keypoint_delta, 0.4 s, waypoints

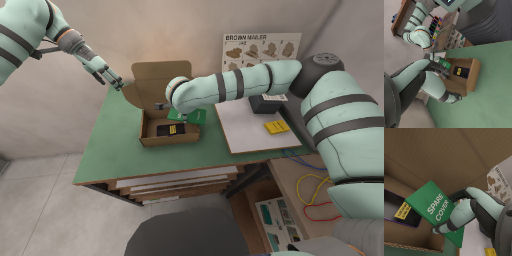R -9 388 359, 1 100 2, 16 -2 99, 73, tips 13 -2 104, 18 83 105, 4 84 105. L -269 271 377, 5 99 14, -93 -1 38, 51, tips 12 -8 105, 18 -71 105, 3 -71 105. Base. Head -8 44. Camera 502, 2 80 59, 100 -2 0

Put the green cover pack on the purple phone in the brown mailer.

R430526497522500514471501485t500514501i499491502m500496500 L500500500495500502504500498t500500500i500500500m500500500 B500500500 E500500
